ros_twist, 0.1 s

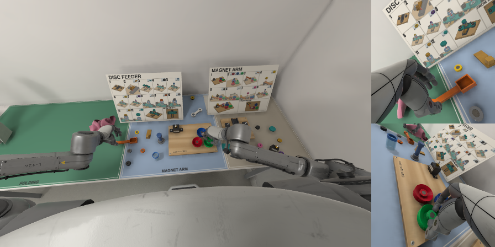R 417 -171 26, 0 1 -100, 71 70 1, 9, tips 17 33 122, 18 70 123, 7 47 73, -11 44 65. L 465 355 52, 0 0 -100, -100 -7 0, 39, tips 14 -23 134, 26 -78 135, 7 -79 135, -11 -43 72. Base. Head -5 57. Camera 122 -5 694, 54 -5 -84, -9 -100 0

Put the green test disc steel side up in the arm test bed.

right_twist: {linear: {x: 0.000, y: 0.000, z: 0.000}, angular: {x: 0.00, y: 0.00, z: 0.00}}
right_gripper: {position: 0.000}
right_thumb: {thumb_x: 0.000, thumb_y: 0.000, thumb_z: 0.000}
right_index: {index_x: 0.000, index_y: 0.000, index_z: 0.000}
right_middle: {middle_x: 0.000, middle_y: 0.000, middle_z: 0.000}
right_ring: {ring_x: 0.000, ring_y: 0.000, ring_z: 0.000}
left_twist: {linear: {x: 0.000, y: 0.000, z: 0.000}, angular: {x: 0.00, y: 0.00, z: 0.00}}
left_gripper: {position: 0.039}
left_thumb: {thumb_x: 0.000, thumb_y: 0.000, thumb_z: 0.000}
left_index: {index_x: 0.000, index_y: 0.000, index_z: 0.000}
left_middle: {middle_x: 0.000, middle_y: 0.000, middle_z: 0.000}
left_ring: {ring_x: 0.000, ring_y: 0.000, ring_z: 0.000}
cmd_vel: {linear: {x: 0.000, y: 0.000}, angular: {z: 0.00}}
head: {pan: 0.00, tilt: 0.00}
